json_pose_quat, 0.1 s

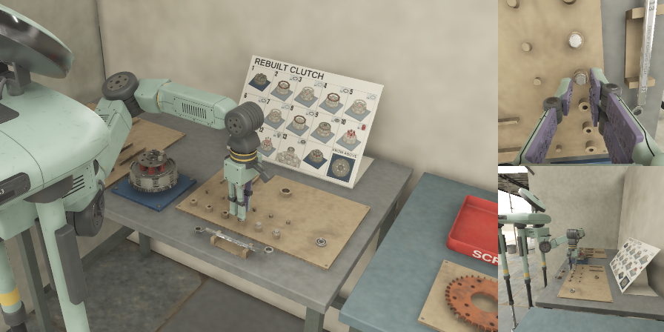R 567 -198 51, 0 0 -100, -100 2 0, 21. Base. Camera -301 -855 856, 68 50 -53, 61 -79 3
{"arm": {"position": [0.567, -0.198, 0.051], "rotation": [0.001, -0.699, 0.715, 0.000], "gripper": 0.021}, "base": [0.000, 0.000, 0.000]}

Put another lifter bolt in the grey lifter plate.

{"arm": {"position": [0.567, -0.198, 0.041], "rotation": [0.001, -0.696, 0.718, 0.000]}}
